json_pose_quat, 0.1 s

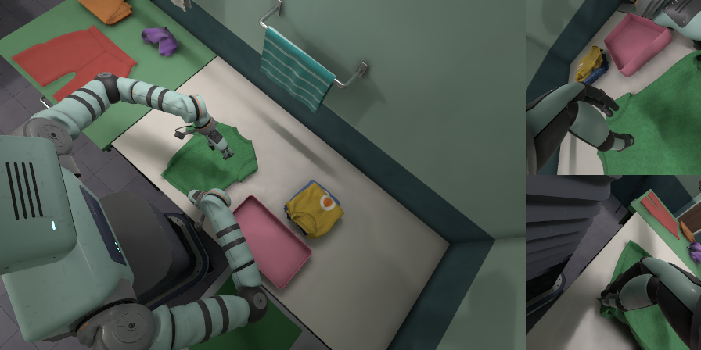R 318 18 29, -4 -12 -99, -27 96 -10, 0, tips 12 34 105, 18 40 105, 3 40 106. L 466 128 106, 0 0 -100, -43 90 0, 40, tips 13 -13 104, 18 -65 105, 3 -65 105. Base. Camera 323 -230 1037, 24 22 -95, 85 -52 10
{"right": {"position": [0.318, 0.018, 0.029], "rotation": [0.026, 0.134, -0.989, 0.056], "gripper": 0.000, "thumb": [0.012, 0.034, 0.105], "index": [0.018, 0.040, 0.105], "middle": [0.003, 0.040, 0.106]}, "left": {"position": [0.466, 0.128, 0.106], "rotation": [0.002, 0.222, -0.975, 0.000], "gripper": 0.040, "thumb": [0.013, -0.013, 0.104], "index": [0.018, -0.065, 0.105], "middle": [0.003, -0.065, 0.105]}, "base": [0.000, 0.000, 0.000]}

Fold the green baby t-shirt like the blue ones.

{"right": {"position": [0.317, 0.018, 0.029], "thumb": [0.019, 0.072, 0.081], "index": [0.014, 0.016, 0.090], "middle": [0.005, 0.025, 0.097]}, "left": {"position": [0.500, 0.107, 0.101], "rotation": [-0.001, 0.235, -0.972, -0.002], "thumb": [0.012, -0.012, 0.105], "middle": [0.004, -0.065, 0.105]}}
